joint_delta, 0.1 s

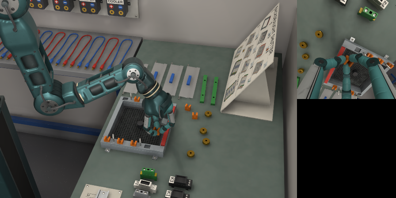R joints -4 -1 112 -18 -74 -154, 434 -10 102, 1 0 -100, -92 39 -1, 12, tips 0 -11 150, 14 8 152, -14 8 152. Torso joints 829. Base. Camera 348 -906 1022, 5 75 -66, 99 -10 -4

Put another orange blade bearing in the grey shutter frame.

R529443519541551451488t500501499i493495496m507496496 B500500500
